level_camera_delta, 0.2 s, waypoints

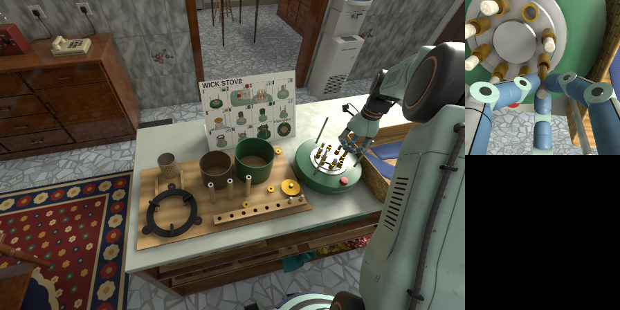R 431 564 511, -1 100 -1, 99 0 -13, 7, tips 0 -11 146, 10 6 146, -10 6 146. Base. Head -12 50. Camera 1534, 0 77 64, 100 0 0

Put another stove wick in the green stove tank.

R501504502500501499493t500508496i490494494m510493494 B500499500 E496499
